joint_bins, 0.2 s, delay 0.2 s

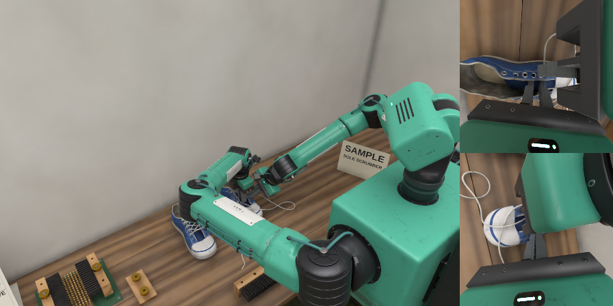R joints 88 26 -117 97 -133 38 4, 659 -33 69, 49 35 -80, 86 -4 51, 1. L joints 83 11 -103 68 -89 71 -35, 671 5 62, -1 -6 -100, -100 5 0, 12. Torso joints 639. Base. Camera -200 650 1073, 67 -46 -59, -58 -81 -3

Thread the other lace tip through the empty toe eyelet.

128 128 128 128 128 128 128 0 127 125 128 125 128 128 128 28 128 128 128 128
